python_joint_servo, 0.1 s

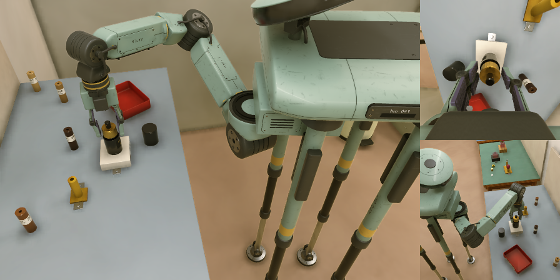R joints 62 117 -66 109 -56 102 128, 621 10 113, 0 0 -100, 95 32 0, 48. Torso joints 554. Base. Camera 318 709 767, 2 -71 -70, -100 -3 0
arm.servo_j([1.084, 2.037, -1.148, 1.900, -0.982, 1.773, 2.229])
arm.gripper.move(0.048)
torso.move(0.554)
base.move(0.000, 0.000, 0.000)

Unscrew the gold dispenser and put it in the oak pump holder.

arm.servo_j([1.093, 2.055, -1.156, 1.900, -0.970, 1.758, 2.646])
